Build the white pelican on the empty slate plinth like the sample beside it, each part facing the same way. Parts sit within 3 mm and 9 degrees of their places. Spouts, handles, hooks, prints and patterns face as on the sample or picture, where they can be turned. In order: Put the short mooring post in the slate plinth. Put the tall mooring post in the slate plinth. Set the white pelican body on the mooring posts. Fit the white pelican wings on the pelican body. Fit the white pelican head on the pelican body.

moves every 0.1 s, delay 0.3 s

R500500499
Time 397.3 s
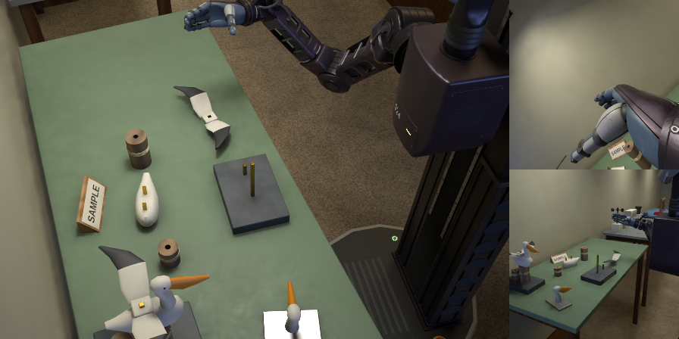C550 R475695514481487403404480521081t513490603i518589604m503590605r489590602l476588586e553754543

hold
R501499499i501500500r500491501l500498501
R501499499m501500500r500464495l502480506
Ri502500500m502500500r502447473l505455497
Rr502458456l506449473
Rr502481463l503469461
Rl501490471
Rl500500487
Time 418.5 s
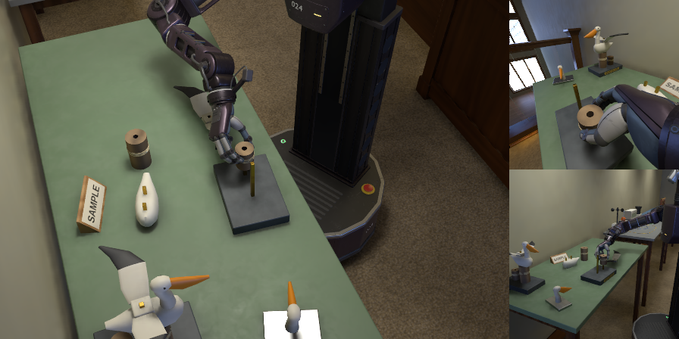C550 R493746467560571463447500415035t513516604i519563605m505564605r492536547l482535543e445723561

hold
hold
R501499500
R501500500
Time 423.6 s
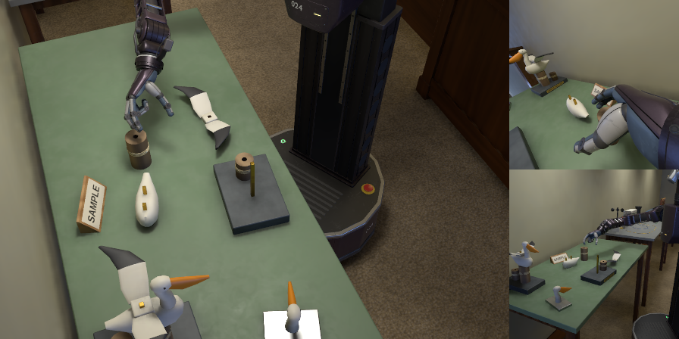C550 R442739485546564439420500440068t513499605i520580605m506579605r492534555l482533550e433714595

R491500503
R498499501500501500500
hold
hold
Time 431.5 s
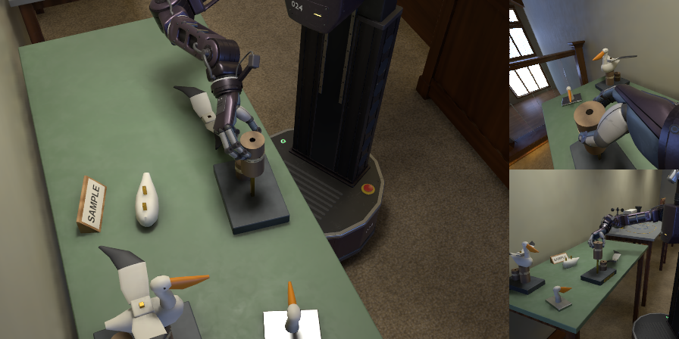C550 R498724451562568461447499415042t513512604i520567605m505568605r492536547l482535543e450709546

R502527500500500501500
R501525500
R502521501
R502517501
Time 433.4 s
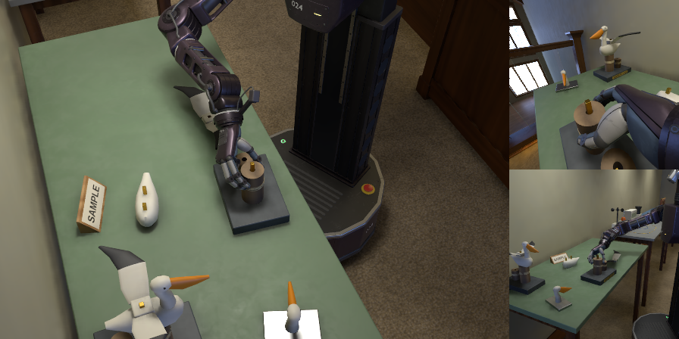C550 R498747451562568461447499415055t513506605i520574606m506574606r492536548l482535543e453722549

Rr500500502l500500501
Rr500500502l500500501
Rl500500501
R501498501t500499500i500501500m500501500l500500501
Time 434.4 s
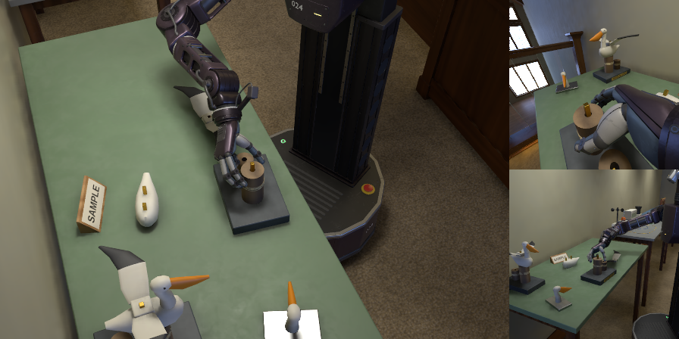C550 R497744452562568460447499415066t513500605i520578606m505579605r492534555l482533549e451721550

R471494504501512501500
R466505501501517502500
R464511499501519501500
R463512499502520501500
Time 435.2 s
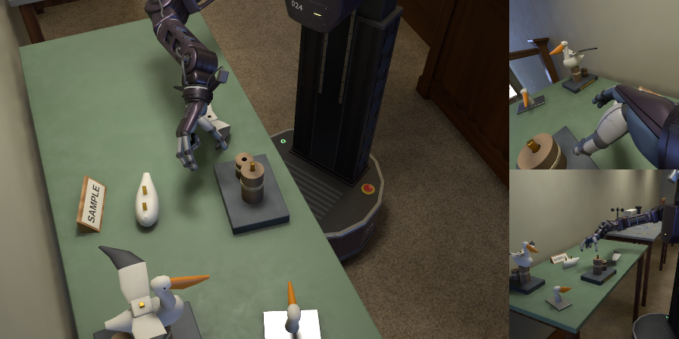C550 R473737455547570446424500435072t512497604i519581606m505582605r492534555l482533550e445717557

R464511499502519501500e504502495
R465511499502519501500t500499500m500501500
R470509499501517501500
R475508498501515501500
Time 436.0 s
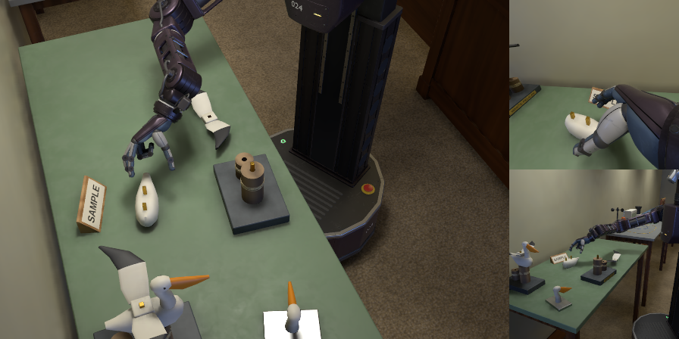C550 R442746453512574434402500482074t512496604i520582606m505582605r492534555l482533550e448720554

hold
hold
hold
Rt500499500i500502500m500501500r500500503l500499501
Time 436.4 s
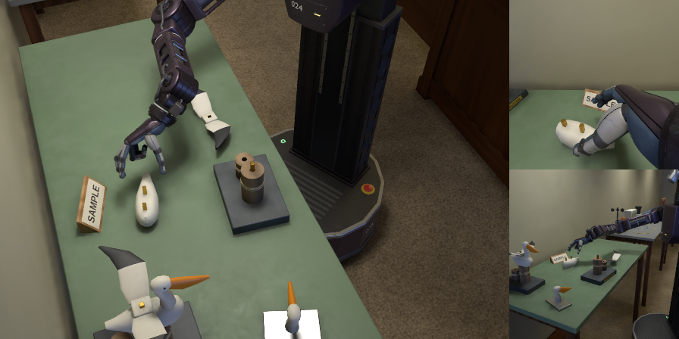C550 R438747453508574433401500489074t512496604i520582606m505582605r492534555l482533550e449720552

Rt500496499i499504499m499504500r499501521l501497511
Rt500494499i498505499m499506500r498522543l499508532
Ri498505499m498506500r496545542l495535539
Rr499553523l493553524
Rr500530506
Rr501515498l499521495
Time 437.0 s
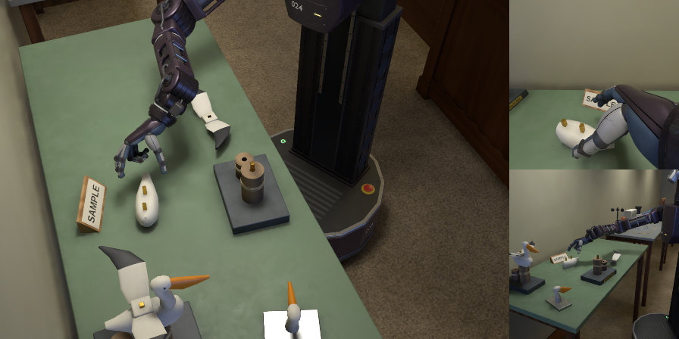C550 R438747453508574433401500489081t512492604i519587605m504586605r491535579l483530564e449720552

Rr500507498l500510495
R501503498t500504501i500495501m500495500r500499499l501500500
R502510495i500495501
R503517491t500508501i500496500m500495500r500495500l500496502
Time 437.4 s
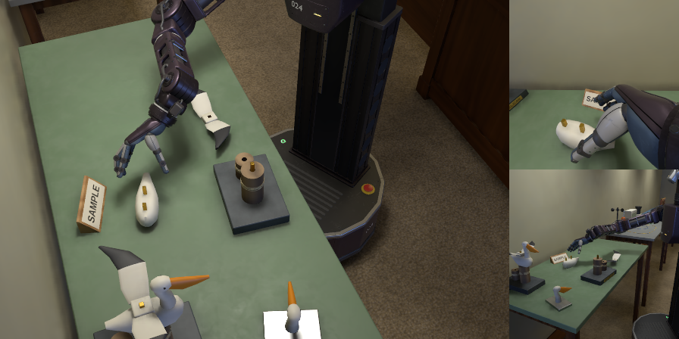C550 R439747453508574433401500489081t512490603i517588605m503589605r490584604l476581589e449720552

R503521488i500501499m500495500r500496500
R503522488500500501500t500505500m500495500r500496500l500498501
R503522489m500496500
R503519490m500497500r500498500l500499501
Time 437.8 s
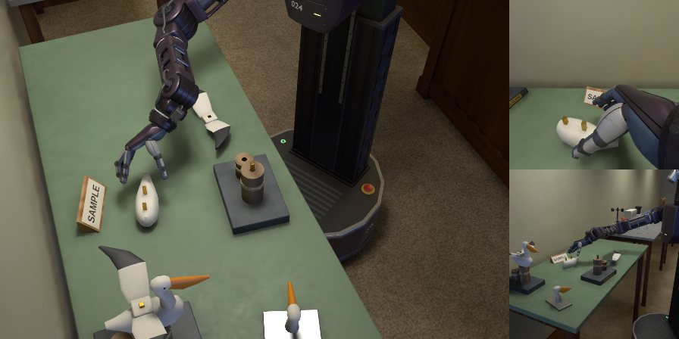C550 R439751451508574433401500489075t513495604i517580607m503585605r490584602l477583589e451721551

R502516491t500501500
R501511494t500505501i501505499r500499500e506499493
Rt501515500i501500500m500497500e502498497
R501500500t500499500i500502499m501500500
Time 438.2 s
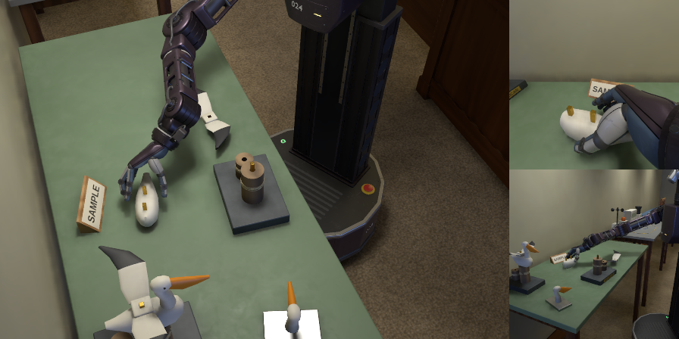C550 R439760446507574433401499489067t513500605i517579607m503579605r490580602l477580590e457725546

Ri500501499m500501500
Rt499501499i500493498m500489500r500488500l500490502
Rt500509499i500491499
Rt500510500i500491500m500490500r500490500l500492501
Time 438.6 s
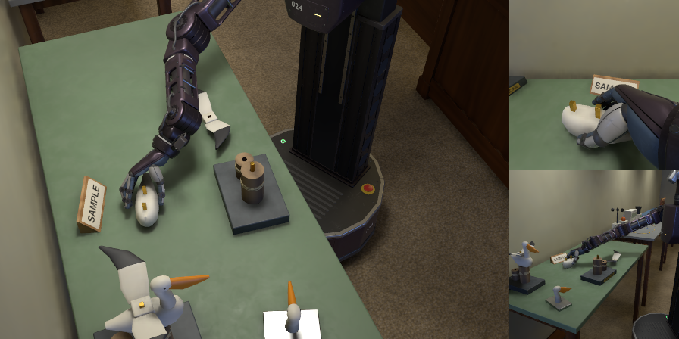C550 R439763445507574433401499489058t513508605i518580607m503577605r490579602l477580590e458725544

Rt500504500i500495500m500501500l500496500
Rt500498500i500495500m500501500
Ri500496500
Rt500504500i500498500m500498500l500498500
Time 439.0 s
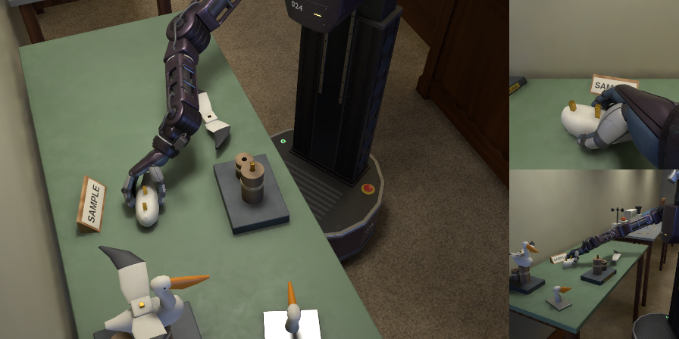C550 R439763445507574433401499489050t513509604i518572605m503569606r490568602l477570592e459725544

Rt501518498i500493499m500495499r500498499l500499500
Rt502529494i500488498m500492498r500496499l500498500
Rt502530493i500485498m500491498r500495499
Rt501531492i499483497m500489498l500498500
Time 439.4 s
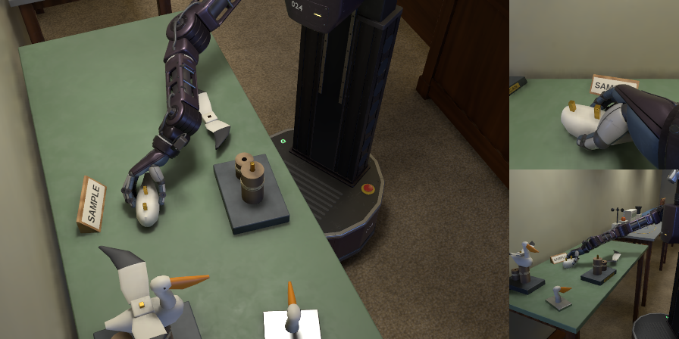C550 R439763445507574433401499489050t513507605i518568605m503570606r490567602l477568592e459725544

Rt501530492l500497500
Rt501527493i499484497m501490498
Rt500524495i500487498m501491498
Rt499520497i500489499m501493499r501497500
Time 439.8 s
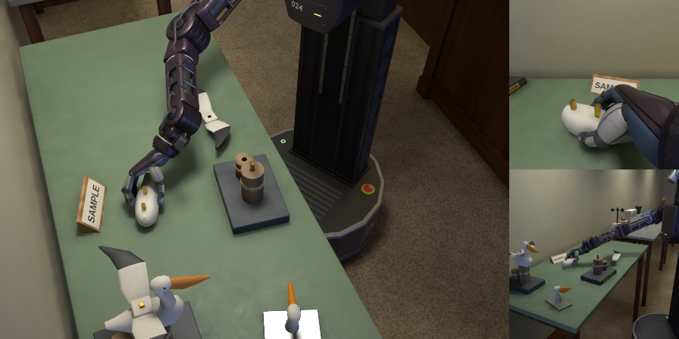C550 R439763445507574433401499489044t514511604i518567605m503568605r489566602l476565592e459725544

R502495500t499515498i500492499m500494499
R502486500t498513498i500493499m500495499r500498500
R507477501500499500500t499512498i500494499
R515472502500498500500t500514498i500493499
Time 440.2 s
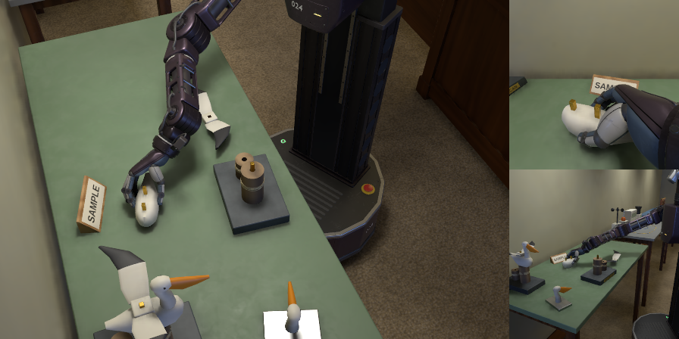C550 R439763445507574433401499489045t513511605i517567605m503568605r490566602l476563592e459725544

R527469503500497500500t501521497i500490499m500493499r500497500
R539469503500495501500t501527494i500487498m500492498r501496499e495491500
R547469504500494501500t502528494i500486498m501491498
R550469504500494500500t501526494m501490498r501495499l500499500
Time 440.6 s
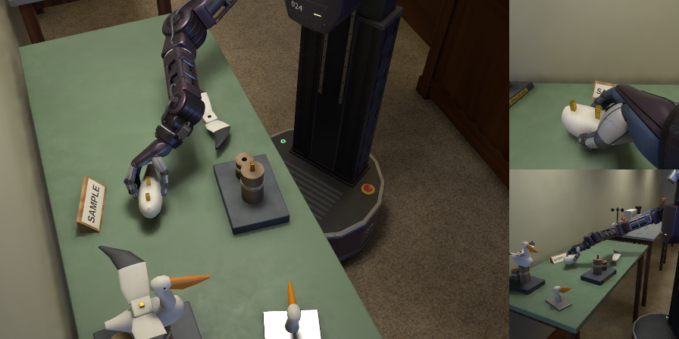C550 R443754445508574434401500487045t512510604i518567605m503568605r489566602l476563592e456722545

R550469504500494500500t501522496i499489499r500496500e500481490
R550469504500494500500t500518497i499492499m500493499r500497500e498468487
R551468504500494500500t500514498i499494499m500494499r500498500e499454484
R550469504501494500500t500510499i499496500m500495500e503443482
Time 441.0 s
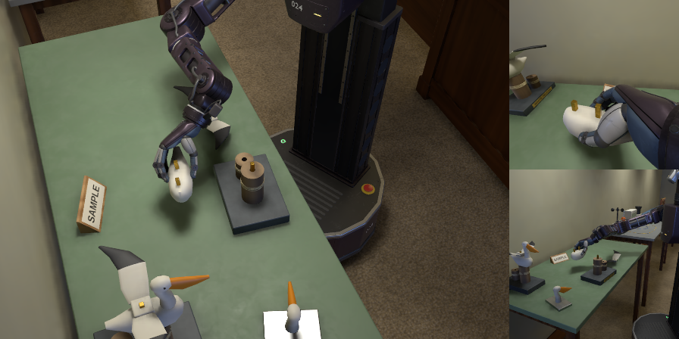C550 R462742447513574434402499480043t512512604i518565605m503568605r490566602l476563592e455719544

R549469504501494501500t500508499i499497499m501496499r500499500
R548470505501495501500t500508499m501495499r500498500
R542477504500496500500t500510499i500496500e516451487
R530489503500497500500t501514498i500494500m500494499e515462491
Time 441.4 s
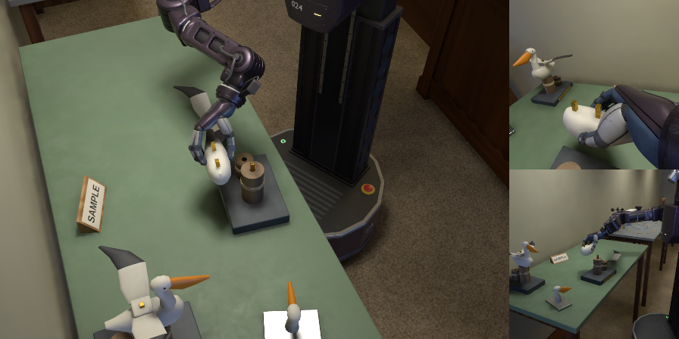C550 R482729449518574436404498472044t512511605i518566605m503568606r489566602l476562592e455702538

R518502502t501520497i500491499m500493499r501497499e510480495
R508509501500499500500e506490497
R503510501500499500500t501518497i500492499e503493499
Rt501516498i499494499r500498500
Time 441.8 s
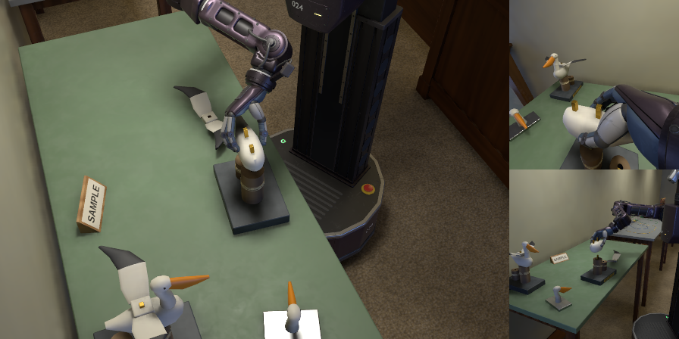C550 R497722451520575437406497467044t512511604i518565605m503567605r489565602l476562592e462684533

Rt501514498m501494499
Rt500513498i500495499
Rt500512498
R501499500500500501500
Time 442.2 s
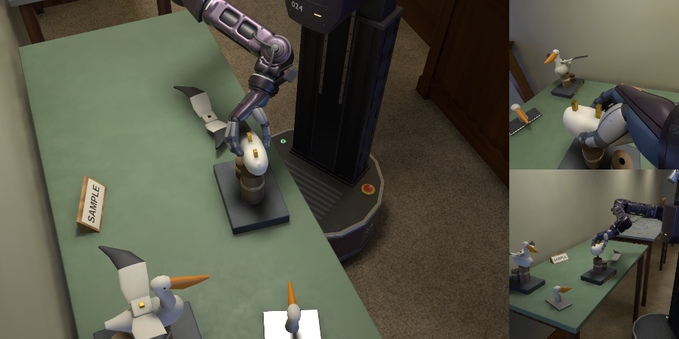C550 R498725451521575437406498466043t513511605i518565605m503567606r490565602l476562592e463681532

R501500500499500503500t500514498
R502500501498501504500t500516498i499494499m500494499
R503500501498501504500e506494497
R503500501499501505500
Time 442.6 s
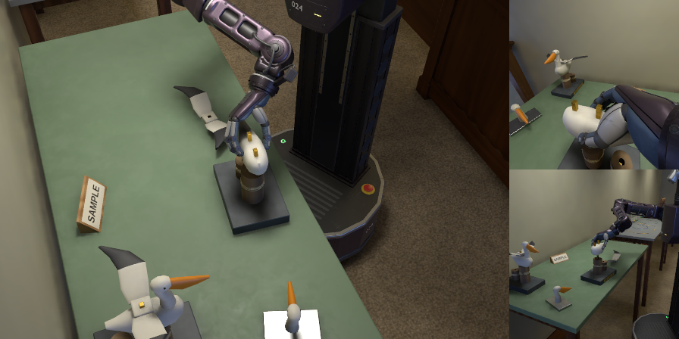C550 R498725451521575437406497466043t513510604i518565605m504567606r490565602l476562592e463680532

R502500501499501505500e507491497
R501501501499500504500
R501503501499500502500
R501504501t500514499
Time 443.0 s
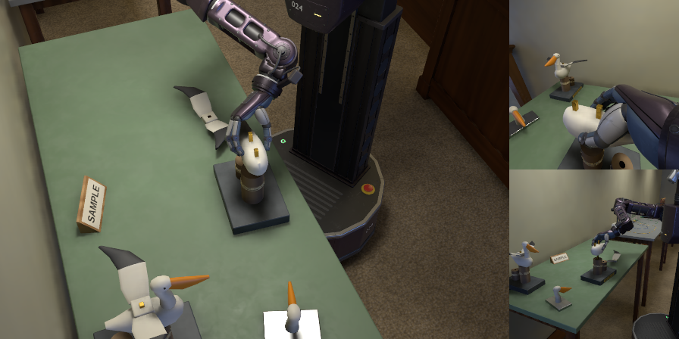C550 R499725451516574435406491467043t513511604i517565605m503567606r489565602l476562592e466679531

R501505500
R501505500i500495500
R501505501
R501503501e502499499
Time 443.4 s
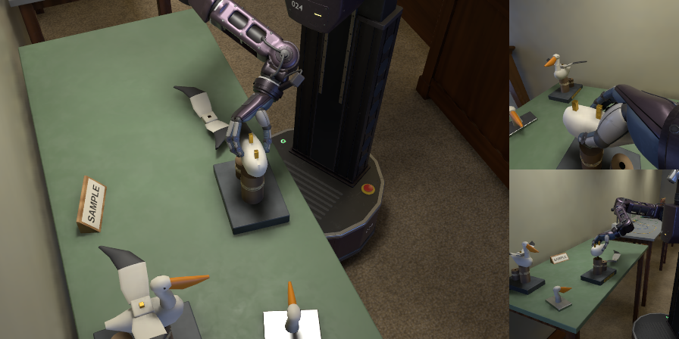C550 R498727451513574434406487468043t513511605i517565605m503567606r489565602l476562592e467678530

hold
Rt500513498
Rt500512498m500495499
hold
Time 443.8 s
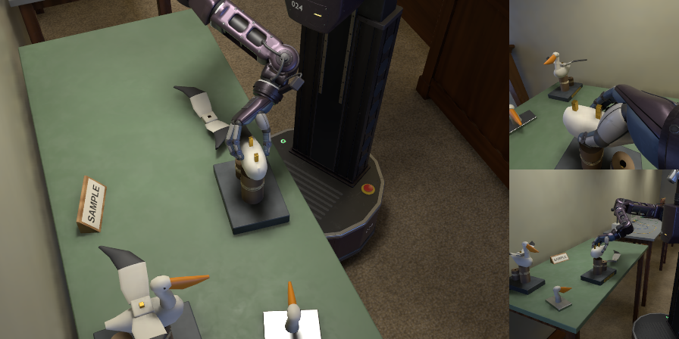C550 R498729451513574434406487468043t513511605i518565605m503567606r489565602l476562592e467679530

R501502501t500511499
R501505501t500512499
R501508501
R501509501
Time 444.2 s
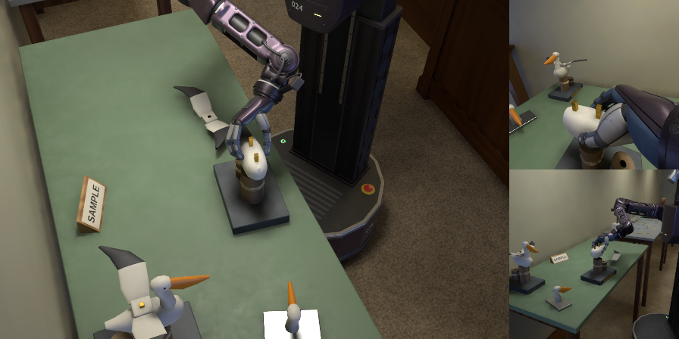C550 R498729451513574434406487468044t513511605i518565605m503567606r489565602l476562592e467679530

R501507501t501513498
hold
hold
R501500501500500499500
